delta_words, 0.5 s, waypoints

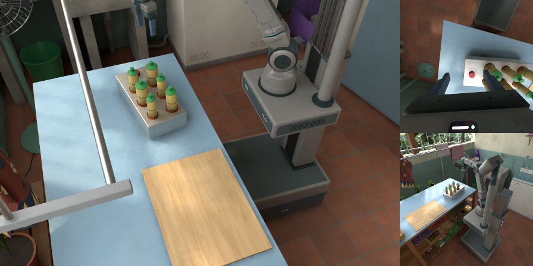R -210 841 1335, 1 100 -1, 63 -1 -78, 80. Base. Camera 1896, 0 74 67, 100 0 0

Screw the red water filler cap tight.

done
